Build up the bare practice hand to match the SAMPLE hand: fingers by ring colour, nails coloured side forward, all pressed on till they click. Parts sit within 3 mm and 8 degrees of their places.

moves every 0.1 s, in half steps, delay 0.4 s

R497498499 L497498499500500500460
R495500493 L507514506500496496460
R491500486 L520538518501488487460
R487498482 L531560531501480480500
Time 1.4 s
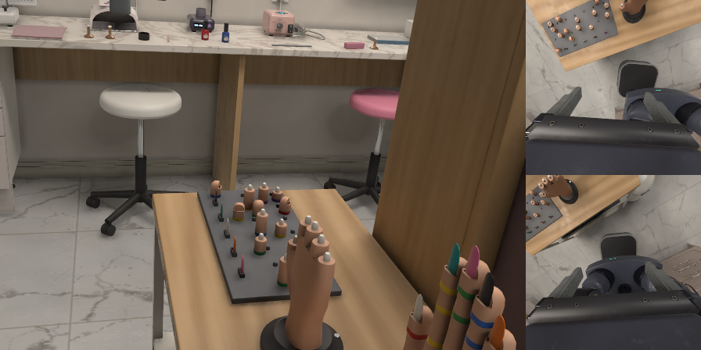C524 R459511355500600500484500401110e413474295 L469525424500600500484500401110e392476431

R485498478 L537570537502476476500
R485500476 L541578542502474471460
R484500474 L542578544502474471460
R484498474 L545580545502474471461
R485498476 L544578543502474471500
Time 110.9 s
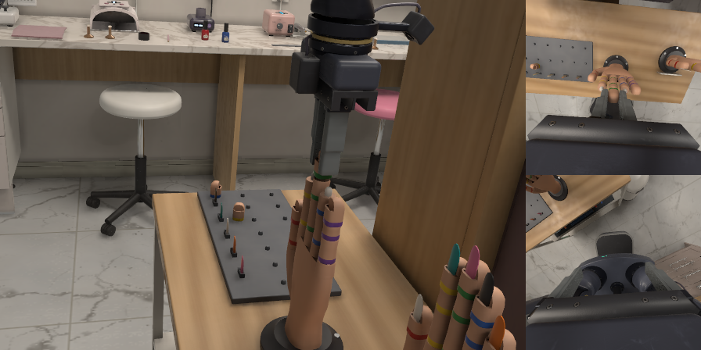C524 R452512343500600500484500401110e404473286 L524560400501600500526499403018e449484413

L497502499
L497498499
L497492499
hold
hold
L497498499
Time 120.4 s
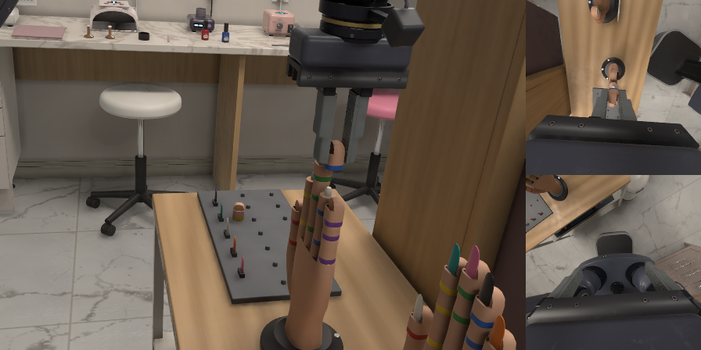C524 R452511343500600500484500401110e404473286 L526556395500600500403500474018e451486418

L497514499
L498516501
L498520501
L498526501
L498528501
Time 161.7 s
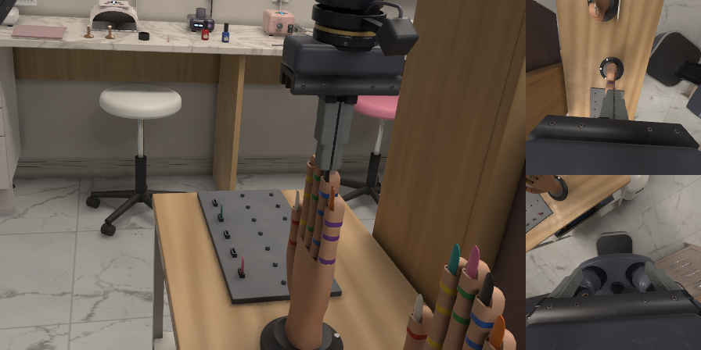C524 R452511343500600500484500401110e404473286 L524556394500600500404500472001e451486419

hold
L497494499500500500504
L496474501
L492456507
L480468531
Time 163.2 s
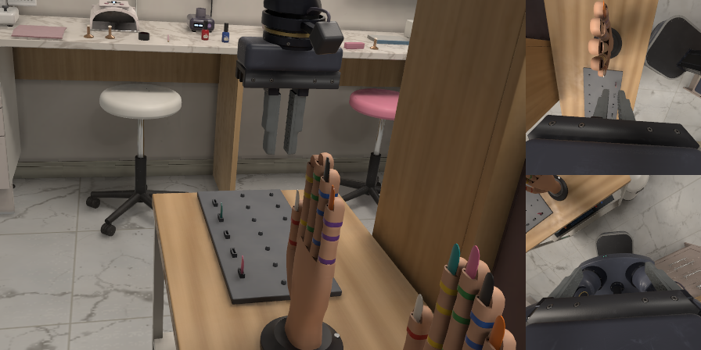C524 R452511343500600500484500401110e404473286 L511566419500600500404500473015e437482429

L485592523
L489588515
L492578507
L495562504
L497544499
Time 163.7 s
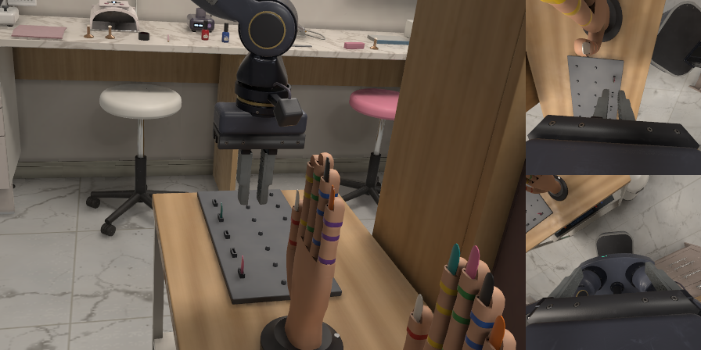C524 R452511343500600500484500401110e404473286 L505591429500600499404500473015e442486433

L497522499
hold
L498498501
hold
L499500498
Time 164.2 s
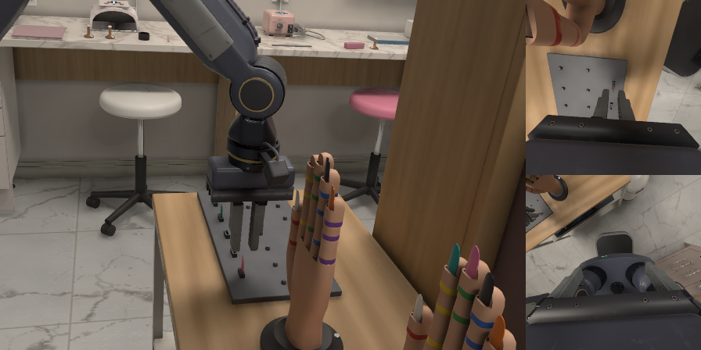C524 R452512343500600500484500401110e404473286 L504606431500600499404500473015e450491434

L499510496
L499518496502502499500
L497518499
L497514499
L497510499
L497506499
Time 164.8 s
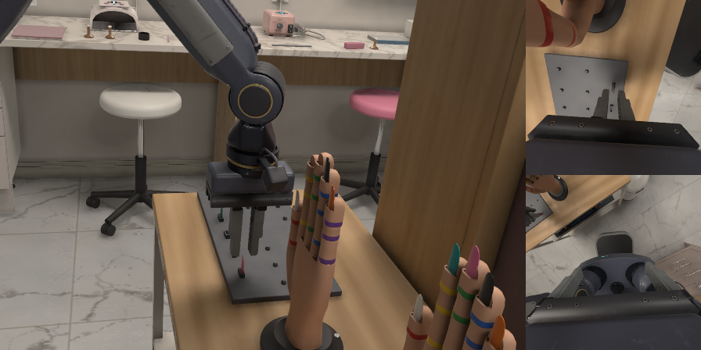C524 R452511343500600500484500401110e404473286 L504609431500600500403500474015e451492434

hold
hold
L499498498500500500485
hold
hold
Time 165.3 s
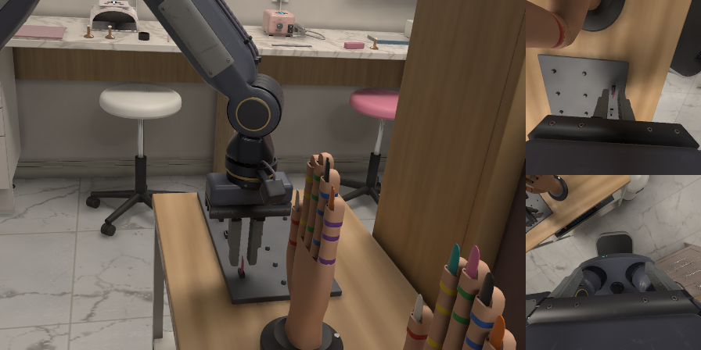C524 R452511343500600500484500401110e404473286 L504611431500600500403500474015e453493434

hold
hold
hold
hold
hold
L497466499
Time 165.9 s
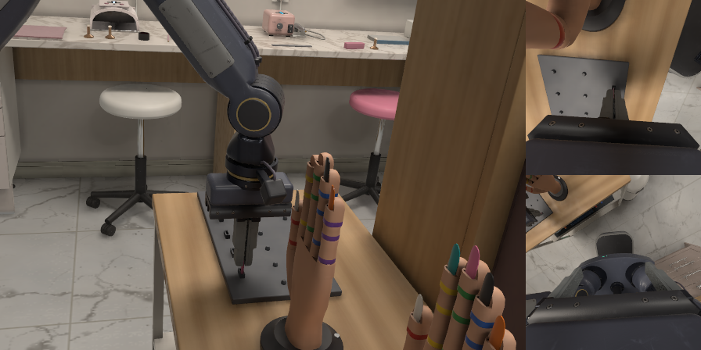C524 R452511343500600500484500401110e404473286 L504611430500600500403500474001e453493434

L499430498
L502404493
L506396487
L509394479
L514394474
L516398468
L521400460500498500500
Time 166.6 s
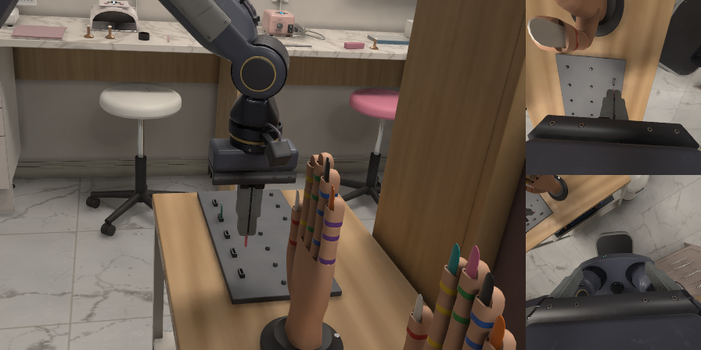C524 R452511343500600500484500401110e404473286 L505593429500600500403500474001e443486433

L525406454
L530408448
L533412441
L535420435
L535432433
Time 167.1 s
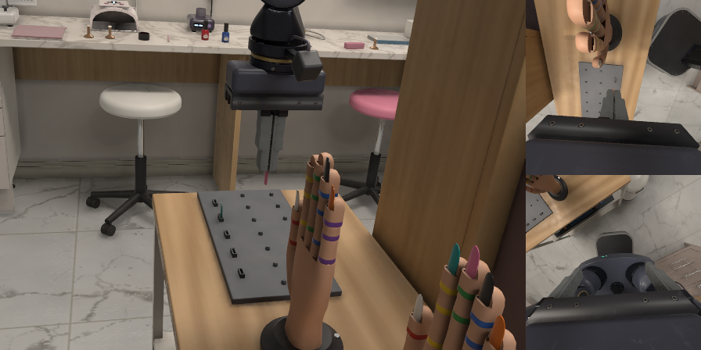C524 R452511343500600500484500401110e404473286 L511565420500600500404501473001e437481429

L531450441
L525476454
L517500470
L506508487
hold
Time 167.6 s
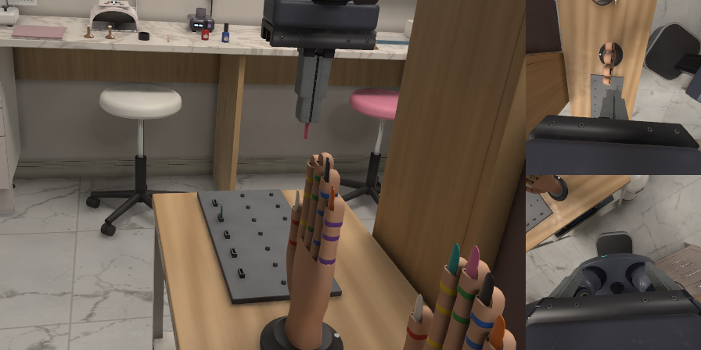C524 R452512343500600500484500401110e404473286 L521546404500600500404500473001e444483422

L497498499
L497498499
L497500499
L496510500
L495518498500498500500
L495520498
